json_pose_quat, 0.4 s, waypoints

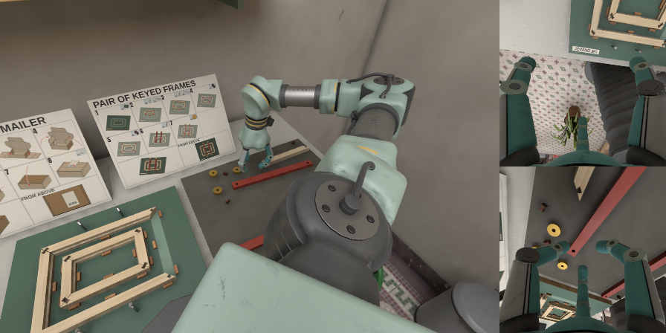R 280 -576 99, 6 4 -100, -77 63 -2, 46, tips 0 -31 146, 27 16 147, -27 16 146. L 444 85 279, 0 0 -100, 0 -100 0, 142, tips 0 82 147, 71 -41 147, -71 -41 147. Base. Head -65 44. Camera 59 -77 620, 30 -65 -70, -91 -42 0
{"right": {"position": [0.280, -0.576, 0.099], "rotation": [0.037, -0.428, 0.903, 0.005], "gripper": 0.046, "thumb": [0.000, -0.031, 0.146], "index": [0.027, 0.016, 0.147], "middle": [-0.027, 0.016, 0.146]}, "left": {"position": [0.444, 0.085, 0.279], "rotation": [0.000, -1.000, 0.000, 0.001], "gripper": 0.142, "thumb": [0.000, 0.082, 0.147], "index": [0.071, -0.041, 0.147], "middle": [-0.071, -0.041, 0.147]}, "base": [0.000, 0.000, 0.000], "head": [-1.141, 0.772]}

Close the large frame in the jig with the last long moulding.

{"right": {"position": [0.216, -0.731, 0.080], "rotation": [0.001, -0.444, 0.896, 0.001], "index": [0.028, 0.015, 0.147], "middle": [-0.027, 0.015, 0.146]}}
